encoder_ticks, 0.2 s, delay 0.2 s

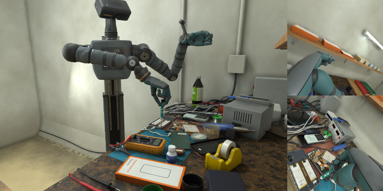R joints 91 2 -101 84 86 -35 9, 395 198 124, 3 12 -99, 24 96 12, 0, tips 15 39 124, 24 56 126, 6 53 124, -10 43 56, -22 42 51. L joints -27 48 87 132 88 -64 70, 322 387 411, 79 -56 -24, -61 -76 -23, 96, tips 15 12 123, 21 -106 124, 4 -106 125, -13 -107 122, -28 -104 102. Torso joints 688. Camera 1174 -46 342, -96 20 -22, 20 98 -1
3078,2075,899,3005,3027,1647,2151,0,15,39,124,24,56,126,6,53,124,-10,43,56,-22,42,51,1736,2591,3032,3544,3046,1323,2845,96,15,12,123,21,-106,124,4,-106,125,-13,-107,122,-28,-104,102,688

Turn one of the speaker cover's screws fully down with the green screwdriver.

3040,2044,931,3113,2609,1432,2745,0,17,52,119,22,46,122,6,48,122,-10,43,56,-22,42,51,1739,2587,3028,3545,3044,1323,2842,96,15,12,123,21,-106,124,4,-106,125,-13,-107,122,-28,-104,102,690
